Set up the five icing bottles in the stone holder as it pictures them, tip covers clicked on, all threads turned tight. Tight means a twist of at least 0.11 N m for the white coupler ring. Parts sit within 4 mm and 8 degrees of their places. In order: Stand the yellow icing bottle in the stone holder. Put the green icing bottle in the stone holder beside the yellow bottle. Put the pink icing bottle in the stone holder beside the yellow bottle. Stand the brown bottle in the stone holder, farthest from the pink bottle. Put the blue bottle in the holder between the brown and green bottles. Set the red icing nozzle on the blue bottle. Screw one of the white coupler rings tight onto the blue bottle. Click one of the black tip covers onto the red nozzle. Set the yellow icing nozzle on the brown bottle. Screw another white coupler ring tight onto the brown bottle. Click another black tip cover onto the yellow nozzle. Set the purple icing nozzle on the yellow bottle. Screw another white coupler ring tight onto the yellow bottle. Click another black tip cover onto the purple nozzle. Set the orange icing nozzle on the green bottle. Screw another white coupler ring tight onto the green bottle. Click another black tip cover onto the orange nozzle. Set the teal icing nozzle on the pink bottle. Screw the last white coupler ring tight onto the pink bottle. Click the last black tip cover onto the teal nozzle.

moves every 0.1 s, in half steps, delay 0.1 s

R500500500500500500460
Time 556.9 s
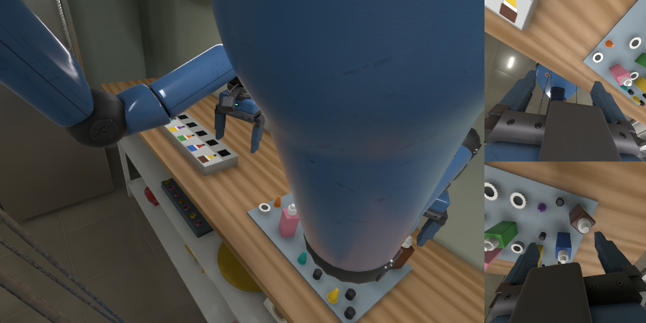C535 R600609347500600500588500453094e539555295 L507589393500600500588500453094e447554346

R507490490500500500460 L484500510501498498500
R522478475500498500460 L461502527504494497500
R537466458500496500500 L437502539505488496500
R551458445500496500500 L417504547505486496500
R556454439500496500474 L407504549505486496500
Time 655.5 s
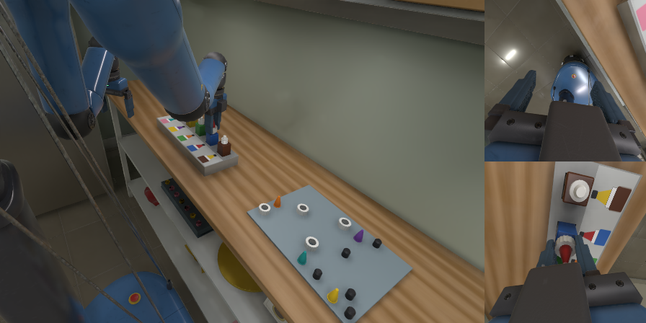C535 R485616457500600500441500419033e478555378 L396613466500600504599501483094e406580389

R500504500500608500500
R500504500500602500500
R500504500500564500500
hold
hold
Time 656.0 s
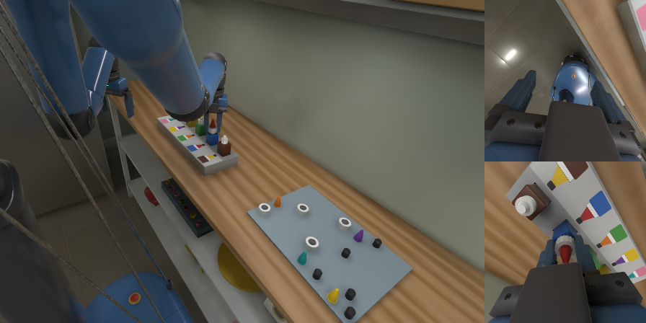C535 R485616457500600500401500486033e478555378 L396613466500600504599501483094e406580389

R500504500500500500500
hold
R500504500500500500510
R500504500500498500508
hold
hold
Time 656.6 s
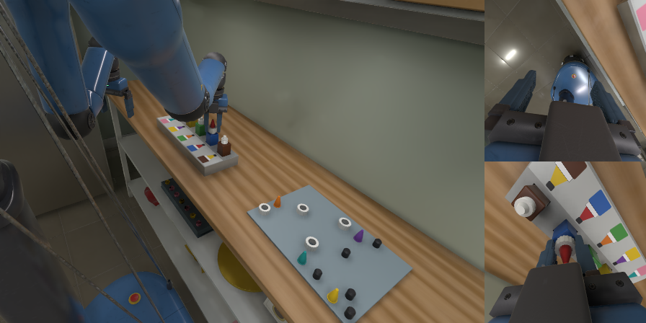C535 R485616457500600500401500487033e478555378 L396613466500600504599501483094e406580389

hold
R500498500
R500498500500492500500
R500498500500456500500
R500498500500416500500
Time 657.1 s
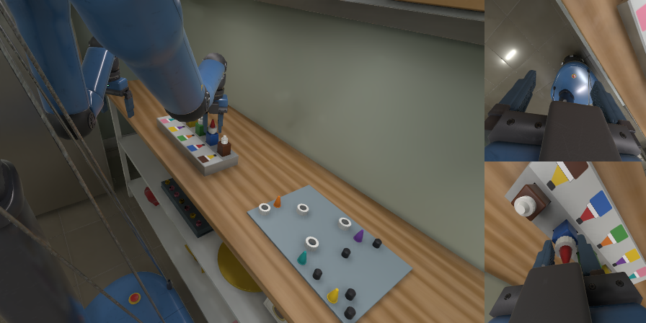C535 R485617457500600500401500484041e478555378 L396613467500600504599501483094e406580389

R500498500500398500500
R500500500500394500500
R500500500500394500500
R498500499500394500500
R498498499500394500500
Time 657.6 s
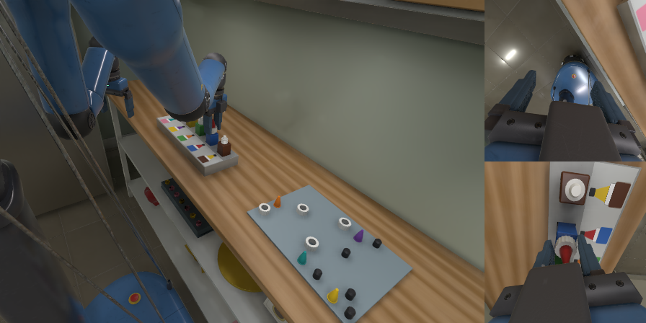C535 R485617457500600500452500412041e478555378 L396613467500600504599501483094e406580389

R501498498500394500500
R501498498500394500500
R500500500500394500500
R500500500500394500500
R500500500500394500500
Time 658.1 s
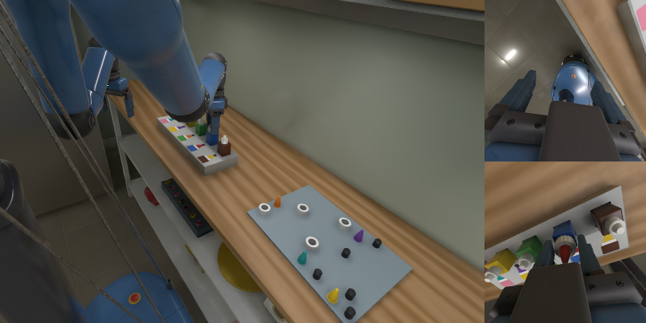C535 R485616457500600500549500413041e478555377 L396613466500600504599501483094e406580389

R500498500500394500500
R500498500500394500500
R500498500500396500500
R500500500500396500500
R500500500500394500500
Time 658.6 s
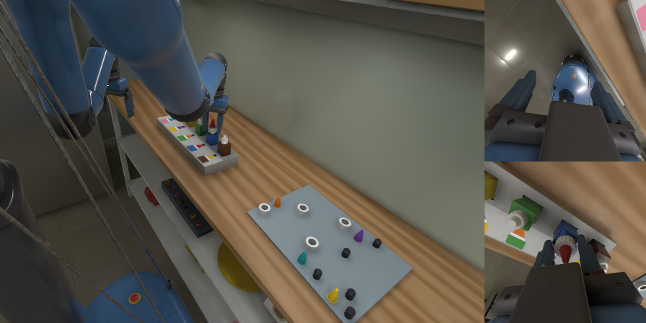C535 R485616457500600500600500495041e478555378 L396613466500600504599501483094e406580389

R500498500501394498500
R500498500501394498500
R501500498500394500500
R501500498500394500500
R500498500500402500500
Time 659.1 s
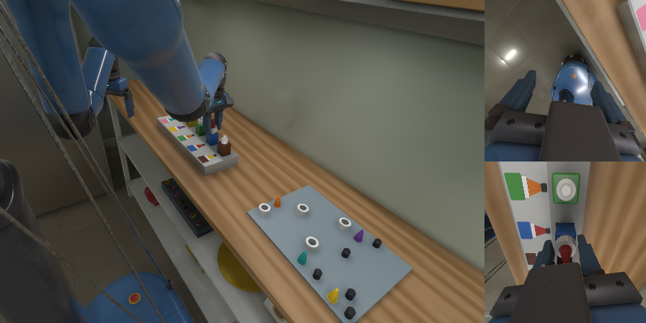C535 R485616457500600500557500582041e478555378 L396613466500600504599501483094e406580389

R498498499500440500500
R500500500500478500500
R500500500
hold
R500498500500502500488
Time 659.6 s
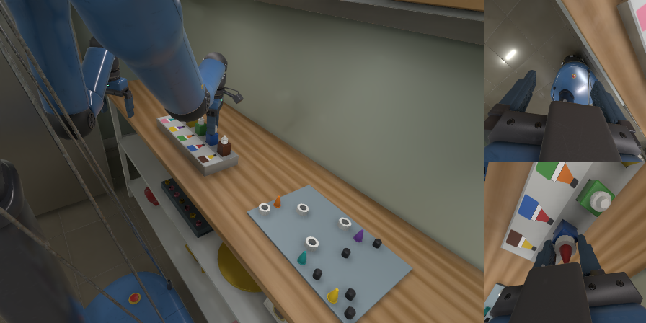C535 R485616457500600500513500599041e478555378 L396613466500600504599501483094e406580389

hold
hold
hold
hold
hold
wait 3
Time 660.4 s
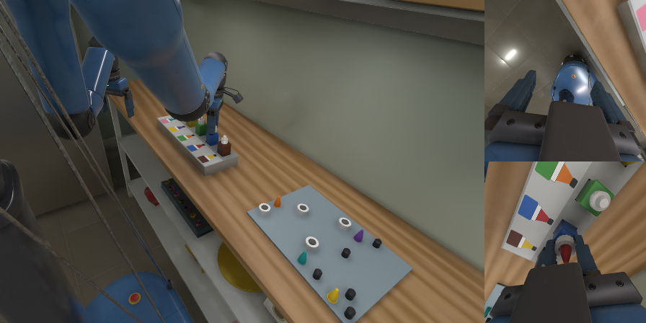C535 R485616457500600500513500599033e478554378 L396613466500600504599501483094e406580389

hold
R500500500500506500493
R500500500500544500504
R500500500500586500500
R500500500500602500500
R500502500500604500500
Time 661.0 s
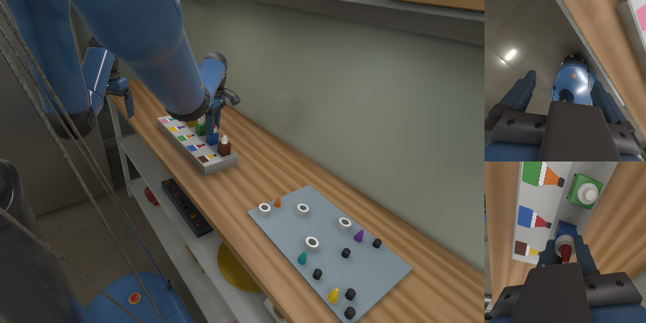C535 R485616457500600500545500589033e478555378 L396613466500600504599501483094e406580389

R500502500500606500500
R500502500500606500500
R500502500500606500500
R500502500500606500500
R500502500500606500500
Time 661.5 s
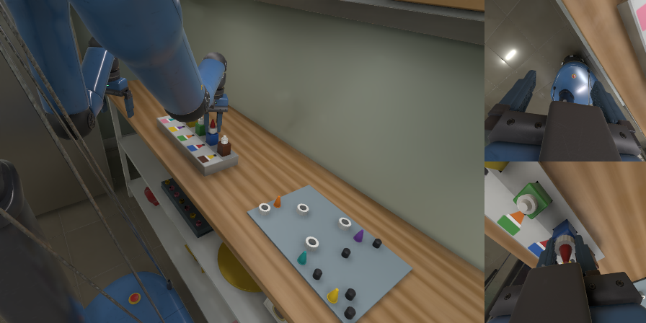C535 R485616457500600500600500510033e478555377 L396613466500600504599501483094e406580389

R500502500500606500500
R500502500500606500500
R500502500500606500500
R500502500500606500500
R500502500500606500500
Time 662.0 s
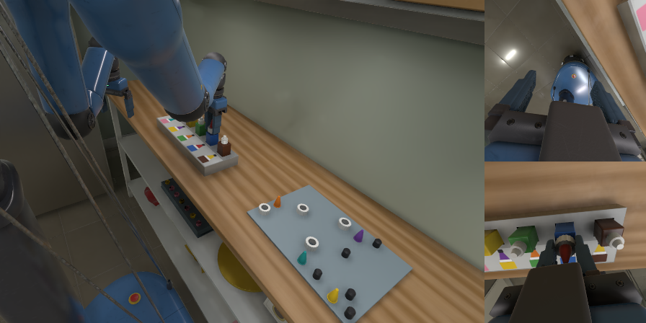C535 R485616457500600500561500421033e478555378 L396613466500600504599501483094e406580389

R500502500500606500500
R500502500500606500500
R500502500502604501500
R500502500502606501500
R500502500500606500500
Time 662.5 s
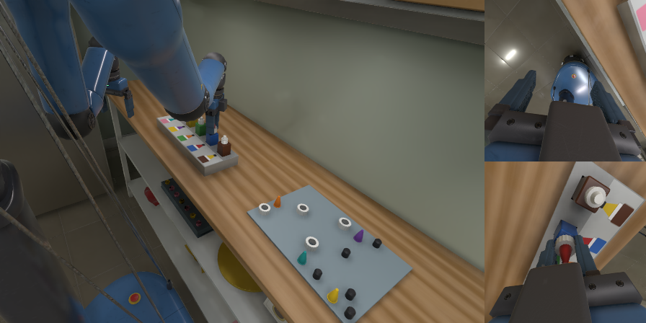C535 R485616457500600500466500406033e478555378 L396613466500600504599501483094e406580389

R500502500500606500500
R501502498500606500500
R501502498500600500500
R501502498500564500500
R500502500500524500500
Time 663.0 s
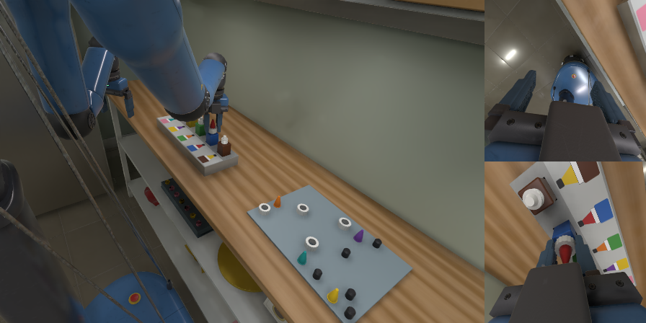C535 R485617457500600500403500476033e478555378 L396613466500600504599501483094e406580389

hold
hold
R500502500500502500511
hold
hold
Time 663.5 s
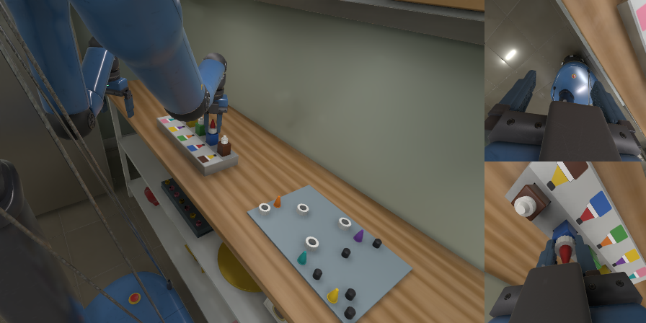C535 R485617457500600500401500485033e478554378 L396613466500600504599501483094e406580389

hold
R500494500
R500470500
R501444498
R507430495
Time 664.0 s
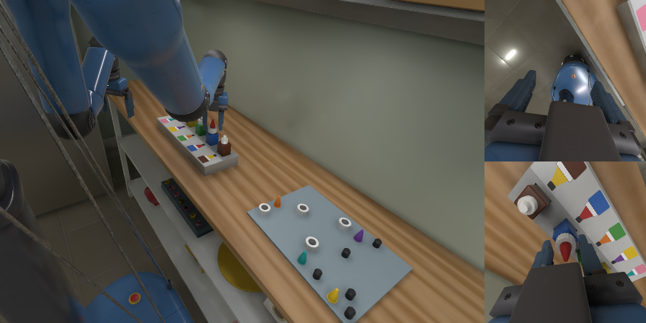C535 R485613457500600500401500486044e478555378 L396613467500600504599501483094e406580389

R516432486500498500500
R540458467500496500500
R563490447500494500500
R578510437499492502500
R581516434497492501500
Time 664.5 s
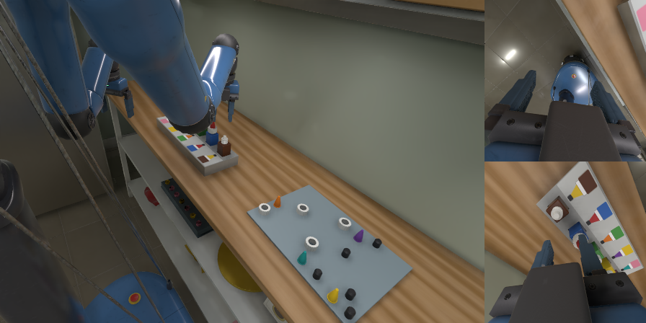C535 R496602449500600501402500483044e482559372 L396613467500600504599501483094e406580389

R580516433498492499500
R580516433501492498500
R579516435500492500500
R579516435498492499500
R580516436498492499500
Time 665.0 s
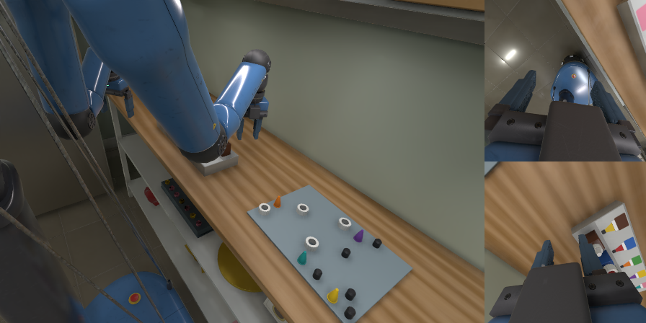C535 R518606430500600500403500475044e489567359 L396613466500600504599501483094e406580389

R581518434500492500500
R579518435500492500500
R579518435498492499500
R579514435499492497500
R580516433501492498500
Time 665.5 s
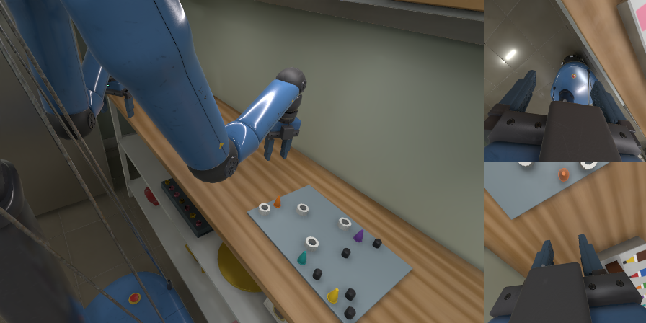C535 R540611412500600500405500467044e496570349 L396613466500600504599501483094e406580389

R580516436500492500500
R580516436498492499500
R580516436498492499500
R579516435500492500500
R579514435500492500500
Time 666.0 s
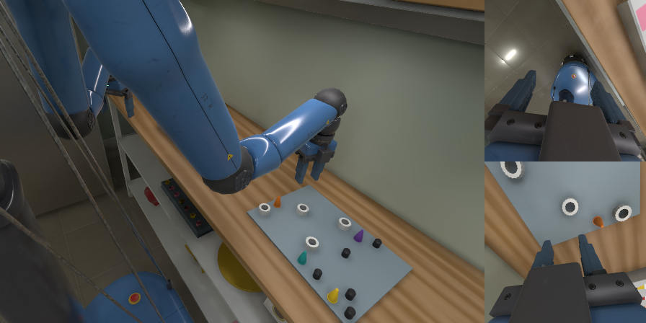C535 R563616394500600500408500460044e503571342 L396613466500600504599501483094e406580389

R579516435501492498500
R579516435501492498500
R579516435498492499500
R581516434498492499500
R580514436501492498500
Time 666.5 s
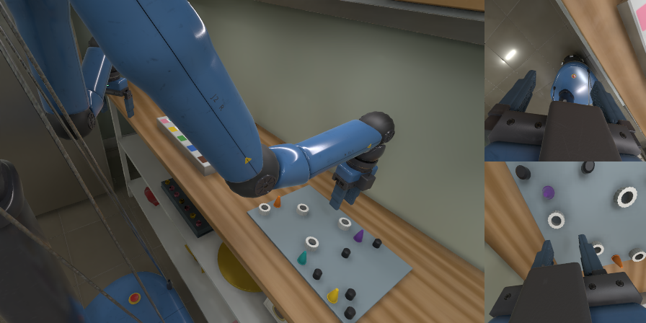C535 R585620376499600500412499453044e514567338 L396613466500600504599501483094e406580389

R579516435501492498500
R575516437498492499500
R561516448498494499500
R543516464501496498500
R521510481
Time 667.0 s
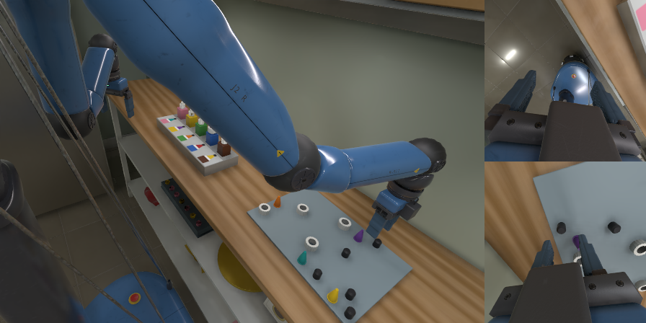C535 R604625360500600500415500447044e528559334 L397613466500600504599501483094e406580389

R506502497
R499500502498500499500
hold
R500500500500500500490
R500514500
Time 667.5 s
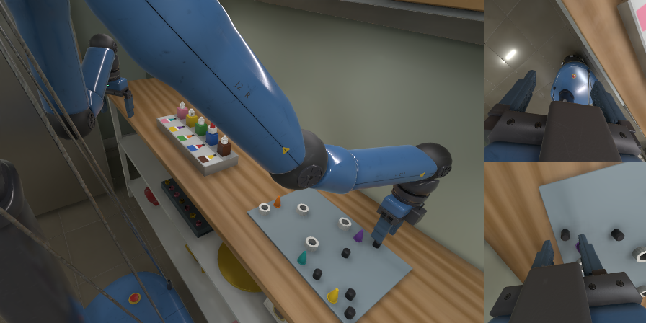C535 R606626359500600500416500446044e531557334 L396613467500600504599501483094e406580389

R499528502
R499536502
R499536502
R500528500
R500518500
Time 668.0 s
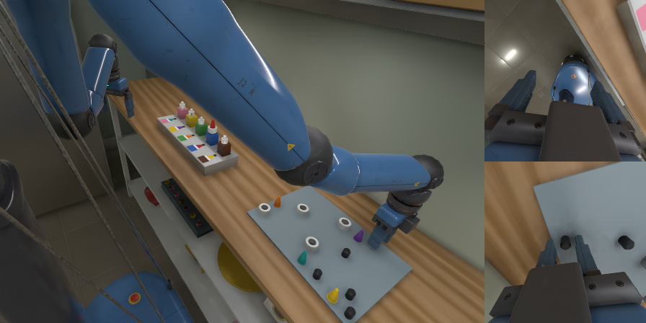C535 R606634359500600500416500446034e532555334 L396613466500600504599501483094e406580389

R500508500
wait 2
R500500500500500500477
hold
R500498500
hold
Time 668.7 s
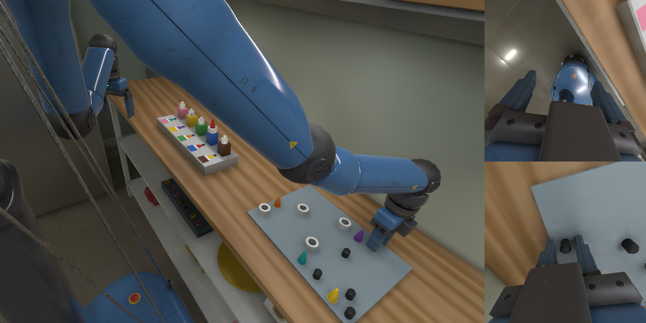C535 R606636359500600500416500446034e533554334 L396613466500600504599501483094e406580389

hold
hold
R500494500
R499470502500498500500
R494448503500496500490
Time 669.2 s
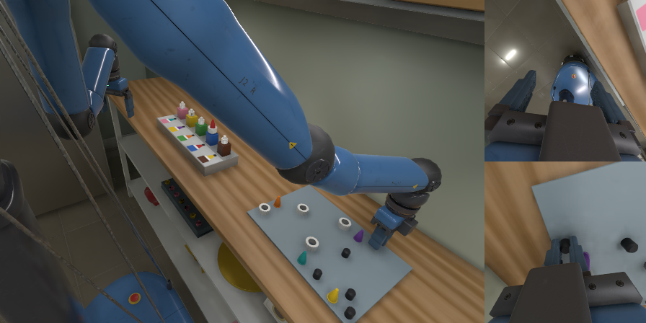C535 R606635359500600500416500446017e533555334 L396613466500600504599501483094e406580389

R478446516500496500500
R462452530500494500500
R439466548499494502500
R424478560499494502500
R418484568499492502500
